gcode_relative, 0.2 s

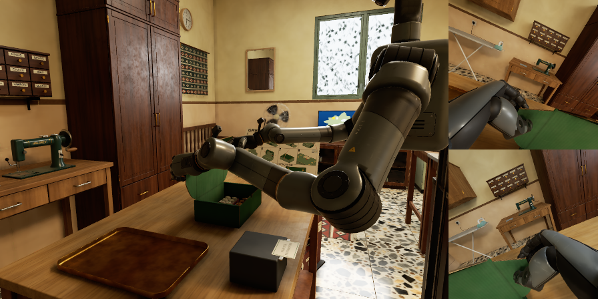R 650 -203 194, 30 81 -51, 94 -35 0, 20, tips 17 27 124, 25 63 125, 6 63 125, -14 63 121. L 643 131 192, 34 -79 -51, -92 -39 -1, 16, tips 17 -30 124, 25 -65 124, 6 -61 125, -14 -62 122. Camera 149 899 400, 42 -89 -15, -91 -43 -1

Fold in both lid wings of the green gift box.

T1 G91 G1 X-0.3 Y0.1 Z-0.3 A0.0 B0.0 C0.0 S11.7
T1 M100 (thumb) 0.1 3.9 0.0
T1 M100 (index) -0.3 -3.0 0.1
T1 M100 (middle) 0.0 -3.1 0.1
T1 M100 (ring) 0.3 -3.0 0.0
T2 G91 G1 X0.6 Y-0.4 Z-0.4 A0.0 B0.0 C0.0 S8.9
T2 M100 (thumb) -0.5 -2.5 0.0
T2 M100 (index) -0.2 2.3 0.0
T2 M100 (middle) 0.0 3.0 0.0
T2 M100 (ring) 0.3 3.6 -0.9
